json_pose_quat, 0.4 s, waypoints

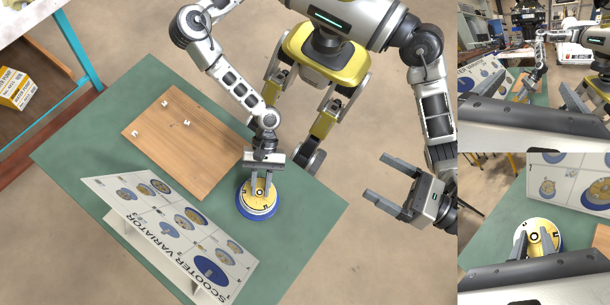R 501 78 71, 65 38 -66, 50 -86 -1, 25. L 402 283 307, 1 -100 -7, -96 1 -30, 110. Base. Camera 794 141 1002, -34 -20 -92, -56 83 3
{"right": {"position": [0.501, 0.078, 0.071], "rotation": [0.110, -0.880, -0.237, -0.397], "gripper": 0.025}, "left": {"position": [0.402, 0.283, 0.307], "rotation": [0.403, 0.436, -0.587, 0.550], "gripper": 0.110}, "base": [0.000, 0.000, 0.000]}

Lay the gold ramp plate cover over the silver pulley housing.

{"right": {"position": [0.500, 0.078, 0.063], "gripper": 0.000}}
